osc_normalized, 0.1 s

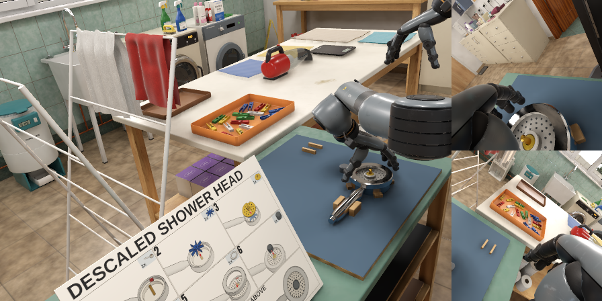R 505 11 313, 0 0 -100, 100 0 0, 96, tips 17 -13 122, 29 106 123, 6 107 125, -18 107 121. L 512 177 53, 1 -3 -100, 43 90 -2, 96, tips 17 24 116, 30 -117 117, 6 -118 118, -19 -118 115. Base. Camera 40 1001 633, 71 -54 -46, -65 -75 -13

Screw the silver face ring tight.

[0.000, 0.000, 0.000, 0.000, 0.000, 0.000, -1.00, 0.000, 0.000, 0.000, 0.000, 0.000, 0.000, 0.000, 0.000, 0.000, 0.000, 0.000, 0.000, -0.001, 0.003, -0.006, 0.005, 0.002, 0.322, -1.00, 0.000, 0.000, 0.000, 0.000, 0.000, 0.000, 0.000, 0.000, 0.000, 0.000, 0.000, 0.000, 0.000, 0.000, 0.000]
